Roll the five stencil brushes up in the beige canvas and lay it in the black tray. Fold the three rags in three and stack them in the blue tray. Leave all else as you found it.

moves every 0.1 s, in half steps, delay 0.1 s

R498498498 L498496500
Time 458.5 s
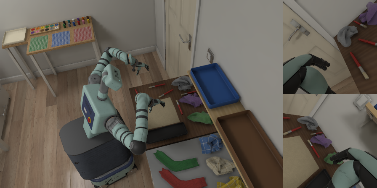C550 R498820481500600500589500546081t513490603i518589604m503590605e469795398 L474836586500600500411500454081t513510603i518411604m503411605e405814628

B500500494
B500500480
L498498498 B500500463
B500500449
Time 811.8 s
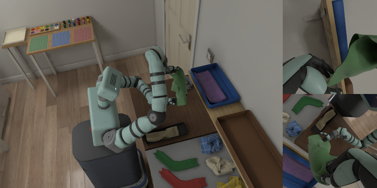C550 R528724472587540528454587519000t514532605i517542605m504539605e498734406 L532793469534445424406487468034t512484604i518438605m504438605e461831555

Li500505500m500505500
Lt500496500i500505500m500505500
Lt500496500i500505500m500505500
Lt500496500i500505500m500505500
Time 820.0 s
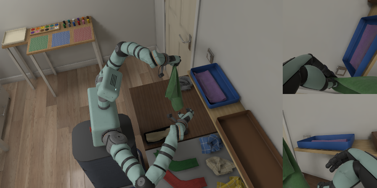C550 R536775440483556581595486529034t513516604i518562606m503563605e480770338 L529728487514587547406526478000t512465605i517458606m503462605e454718516

hold
L496496499502500500500
R498496502 L496496499
R497496504
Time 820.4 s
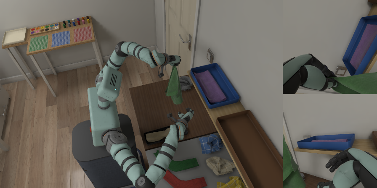C550 R536775440483556581595486529034t513516604i518562606m503563605e480770338 L529728487514587547406526479000t512465605i517458606m503462605e454718516

hold
hold
hold
hold
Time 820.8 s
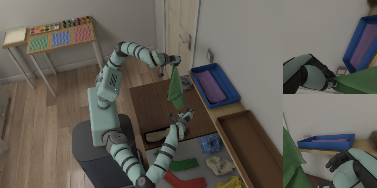C550 R536775440483556581595486530034t513516604i518562606m503563605e481770338 L529728487514587547406526479000t512465605i517458606m503462605e454718516

hold
hold
hold
hold
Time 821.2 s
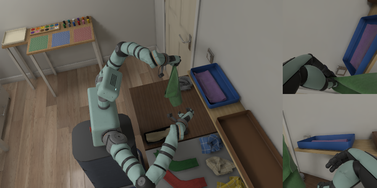C550 R536775440483556581595486529034t513516604i518562606m503563605e481770338 L529728487514587547406526479000t512465605i517458606m503462605e454718516

hold
hold
hold
hold
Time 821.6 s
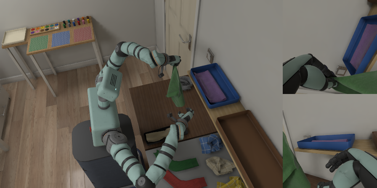C550 R536775440483556581595486529034t513516604i518562606m503563605e481770338 L529728487514587547406526479000t512465605i517458606m503462605e454718516

hold
hold
hold
hold
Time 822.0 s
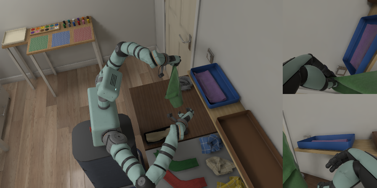C550 R536775440483556581595486529034t513516604i518562606m503563605e481770338 L529728487514587547406526479000t512465605i517458606m503462605e454718516

hold
hold
hold
hold
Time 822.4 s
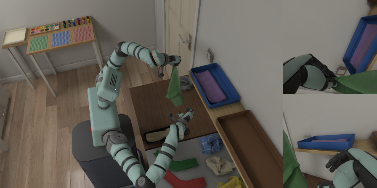C550 R536775440483556581595486529034t513516604i518562606m503563605e481770338 L529728487514587547406526479000t512465605i517458606m503462605e454718516

hold
hold
hold
hold
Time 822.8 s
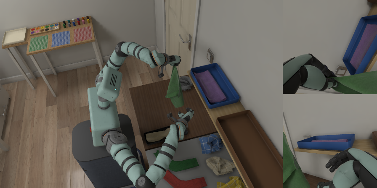C550 R536775440483556581595486529034t513516604i518562606m503563605e481770338 L529728487514587547406526479000t512465605i517458606m503462605e454718516

hold
hold
hold
hold
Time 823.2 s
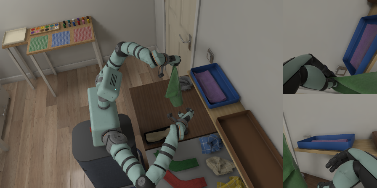C550 R536775440483556581595486529034t513516604i518562606m503563605e481770338 L529728487514587547406526479000t512465605i517458606m503462605e454718516

hold
hold
hold
hold
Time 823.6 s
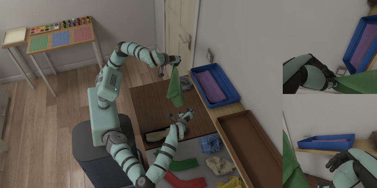C550 R536775440483556581595486529034t513516604i518562606m503563605e481770338 L529728487514587547406526479000t512465605i517458606m503462605e454718516

hold
hold
hold
hold
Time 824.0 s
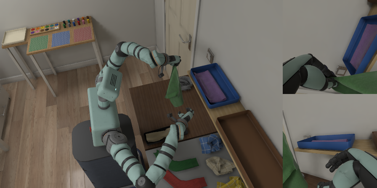C550 R536775440483556581595486529034t513516604i518562606m503563605e481770338 L529728487514587547406526479000t512465605i517458606m503462605e454718516

hold
hold
hold
hold
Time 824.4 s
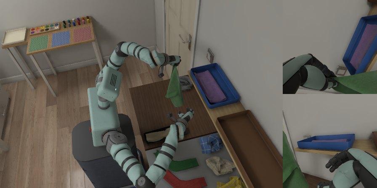C550 R536775440483556581595486529034t513516604i518562606m503563605e481770338 L529728487514587547406526479000t512465605i517458606m503462605e454718516

hold
hold
hold
hold
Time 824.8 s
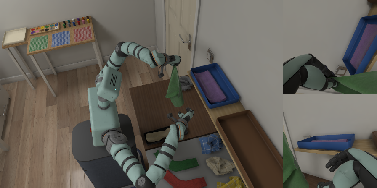C550 R536775440483556581595486529034t513516604i518562606m503563605e481770338 L529728487514587547406526479000t512465605i517458606m503462605e454718516

hold
hold
hold
hold
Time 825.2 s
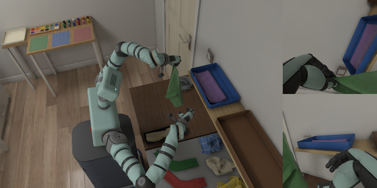C550 R536775440483556581595486529034t513516604i518562606m503563605e481770338 L529728487514587547406526479000t512465605i517458606m503462605e454718516

hold
hold
hold
hold
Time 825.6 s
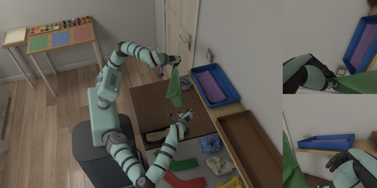C550 R536775440483556581595486529034t513516604i518562606m503563605e481770338 L529728487514587547406526479000t512465605i517458606m503462605e454718516

hold
hold
hold
hold
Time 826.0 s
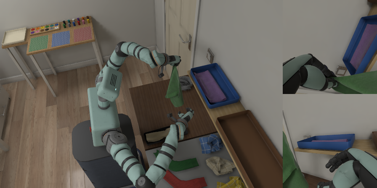C550 R536775440483556581595486529034t513516604i518562606m503563605e481770338 L529728487514587547406526479000t512465605i517458606m503462605e454718516

hold
hold
R482494524506510501500t500502500i500497500m500498500
R467492544514518502500t500503500m500499500
R464490551518520503500t501510498i500493498m500497499
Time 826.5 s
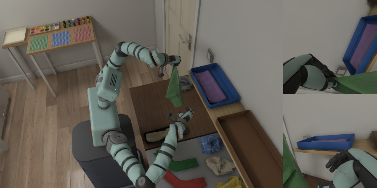C550 R535775442485555582596486526033t513516604i518562606m503562605e481769339 L529728487514587547406526479000t512465605i517458606m503462605e454718516

R468492550518520503500t500502500i500498500m500499500
R475496549518520503500i500501500m500498500
R481496546520522505500
R484496542520522505500
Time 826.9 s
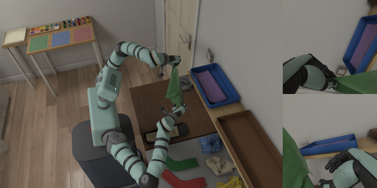C550 R529774453497543590598486510026t513521604i518558605m503560605e486770342 L529728487514587547406526479000t512465605i517458606m503462605e454718516

R486496540518520503500t500499500
R490498539512512502500
R497502538
R503508537
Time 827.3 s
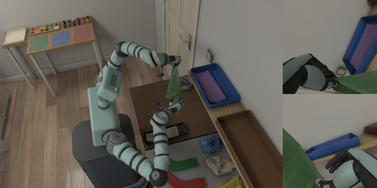C550 R528774463509532594599488495027t513519604i518560605m503559605e499778352 L529728487514587547406526479000t512465605i517458606m503462605e454718516

R511512536
R517514535
R520516531
R512510518
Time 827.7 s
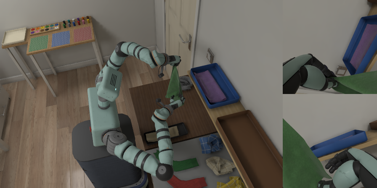C550 R531777471509532594599488495028t513519604i518560605m503559605e505783360 L529728487514587547406526479000t512465605i517458606m503462605e454718516

R501500506
R498496502
hold
hold
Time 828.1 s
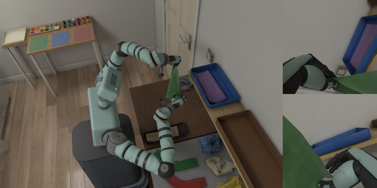C550 R532778472509532594599488495028t513519604i518560605m503559605e505784360 L529728487514587547406526479000t512465605i517458606m503462605e454718516

hold
hold
hold
hold
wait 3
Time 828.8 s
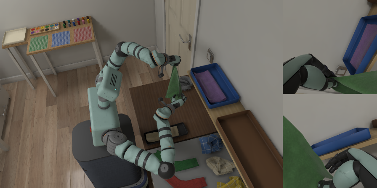C550 R532778472509532594599488495028t513519604i518560605m503559605e505784360 L529728487514587547406526479000t512465605i517458606m503462605e454718516

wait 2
Rt500504500i500495500m500495500
hold
Rt500504500i500495500m500495500
Rt500504500i500495500m500495500
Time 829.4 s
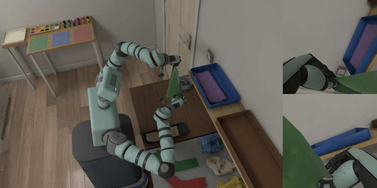C550 R532778472509532594599488495022t513522604i518556605m503556605e505784360 L529728487514587547406526479000t512465605i517458606m503462605e454718516

Ri500495500m500495500
Rt500503500i500495500m500495500
Rt500504500i500495500m500495500
Rt500504500i500495500m500495500
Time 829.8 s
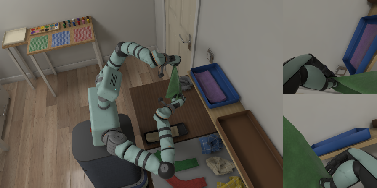C550 R532778472509532594599488495012t513525604i518551605m503550605e505784360 L529728487514587547406526479000t512465605i517458606m503462605e454718516

Rt500504500i500495500m500495500
Rt500504500i500494500m500495500
Rt500504500i500494499m500495500
Rt500504500i500494498m500495499
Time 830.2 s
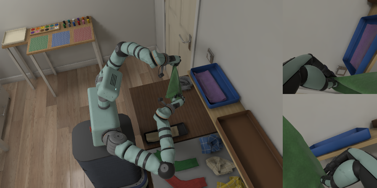C550 R532778472509532594599488495002t513530604i518545606m503544605e505784360 L529728487514587547406526479000t512465605i517458606m503462605e454718516

Rt500505500i500495498m500495499
Rt500506500m500496500
Rt500507500i500496499
Rt500502499
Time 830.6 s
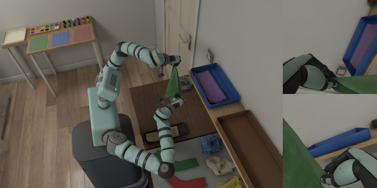C550 R532778472509532594599488495000t513531606i518542605m503540606e505784360 L529728487514587547406526479000t512465605i517458606m503462605e454718516

Rt500509497i499498499m500497498
Rt501517494i498492497m501494497
Rt502525491i498488495m501493496
Rt503527489i498486493m501492495
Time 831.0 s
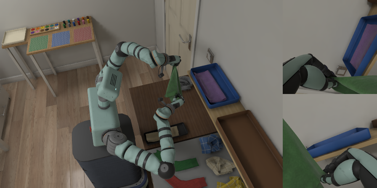C550 R532778472509532594599488495000t513533605i518542605m503539606e505784360 L529728487514587547406526479000t512465605i517458606m503462605e454718516

hold
hold
hold
Ri497486494
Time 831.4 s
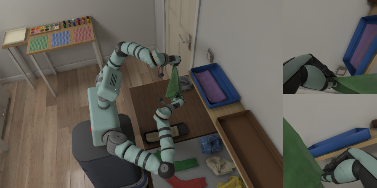C550 R532778472509532594599488495000t514534606i519542605m504540606e505784360 L529728487514587547406526479000t512465605i517458606m503462605e454718516

hold
hold
hold
hold
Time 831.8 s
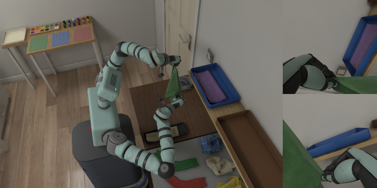C550 R532778472509532594599488495000t514535605i517542605m504540606e505784360 L529728487514587547406526479000t512465605i517458606m503462605e454718516

hold
hold
hold
hold
R501478490487498494500 L497498508493502495500
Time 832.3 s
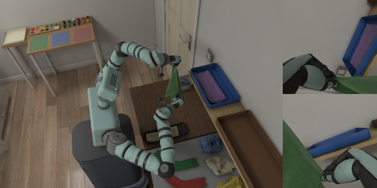C550 R532778472509532594599488495000t514535605i517542605m504540606e505784360 L529728487514587547406526479000t512465605i517458606m503462605e454718516

R507460477473498488500 L496498512487504490500
R508452475468498487500 L496498514486506488500
R507452477468498487500e480436487 L496498514486506488500
R507452477469496487500e481442493 L498500514485506490500e499500520
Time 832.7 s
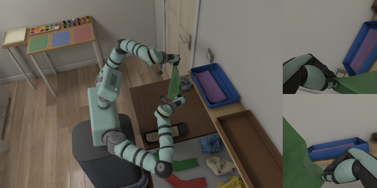C550 R535770466511551585598479500000t513535605i517542605m504540606e501770357 L529728489523590538408532479000t512465605i517458606m503462605e452718524

R509454477469496487500 L500500512487506490500e499506534
R509456479471500488500 L500500512489504490500
R507454481473502488500 L500500514490504488500
R505456482476502486500 L500504514490506488500
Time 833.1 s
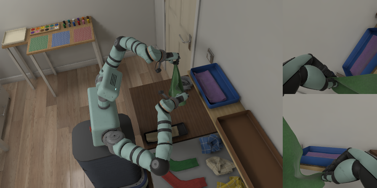C550 R537762461515565574596472506000t513535605i517542605m504540606e498762357 L530729491530591530409536479000t512465605i517458606m503462605e452718529

R507458483476502486500 L500502514489506490500
R509458483476504486500 L500502514491504491500
R508458485476504486500 L500502512491504491500
R506458485476502486500 L500502512489506490500
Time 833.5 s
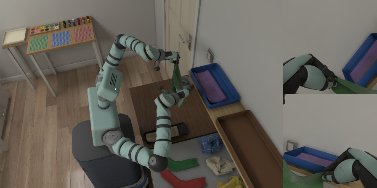C550 R540753457523576561593464510000t513535605i517542605m504540606e497756358 L531730493538590522411542480000t512465605i517458606m503462605e451720537

R506456485476502486500 L500504512490506488500
R506456487474506486500 L502504512492506489500
R506456489474510484500 L502504512491506491500
R507454491474510482500 L500504512491506491500
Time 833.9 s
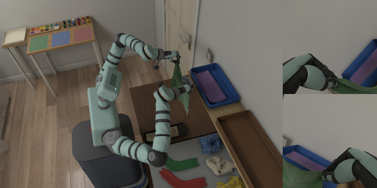C550 R542744452535584542589456515000t513535605i517542605m504540606e496749363 L533732496547588512414548481000t512465605i517458605m503462605e450723545

R507454491475510480500 L500504512491506491500
R508454489474510482500 L503504510491506491500
R507458491476508484500 L501504510491506491500
R503472494487504490500 L499502506
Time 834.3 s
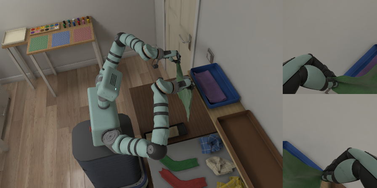C550 R545735450546585525584449518000t513535605i517542605m504540606e496744368 L534733498552585505417552481000t512465605i517458605m503462605e449726550

R498490500497502495500
hold
hold
hold
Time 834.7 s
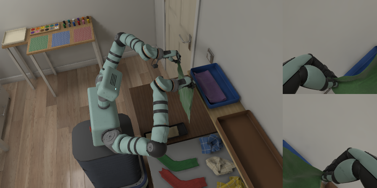C550 R545733449549584521583447519000t513535605i517542605m504540606e496743369 L534734498554584504417553482000t512465605i517458605m503462605e449727552

R496496499
L495496503
hold
hold
